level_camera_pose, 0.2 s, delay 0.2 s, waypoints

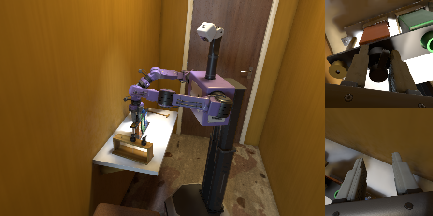R -182 600 1543, -73 61 -29, -36 1 93, 40. L -144 733 1348, 1 100 1, 65 -1 76, 32. Base. Camera 879, 2 43 90, 100 -5 0
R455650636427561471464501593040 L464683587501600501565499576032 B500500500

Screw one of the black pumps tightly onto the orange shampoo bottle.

R454650635427562471464500593040 L464683587501600499600499492000
